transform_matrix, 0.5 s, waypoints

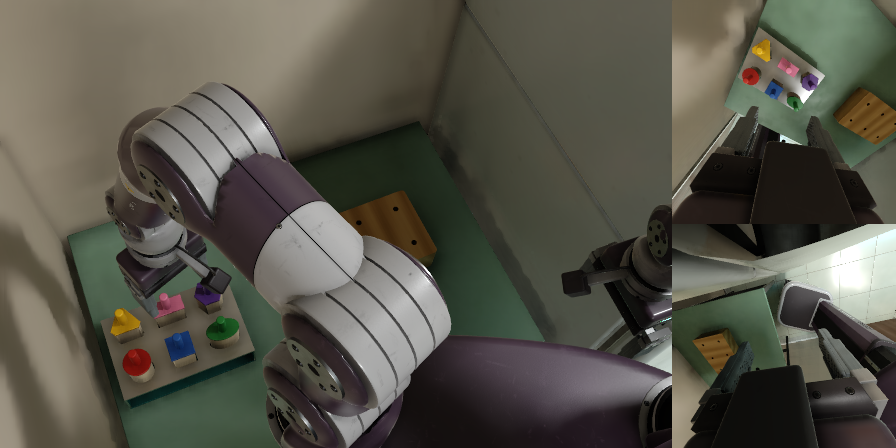R 229 -147 314, 0 0 -100, -91 -42 0, 94. L 243 404 253, 0 0 -100, 76 -65 0, 70. Base. Camera -141 208 1175, 48 -1 -88, 7 -100 5
right matrix: 0.419 -0.908 0.002 0.229 -0.908 -0.419 0.000 -0.147 0.001 -0.002 -1.000 0.314; gripper: 0.094
left matrix: 0.654 0.756 0.001 0.243 0.756 -0.654 0.003 0.404 0.003 -0.001 -1.000 0.253; gripper: 0.070
base: 0.000 0.000 0.000

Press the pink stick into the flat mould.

done
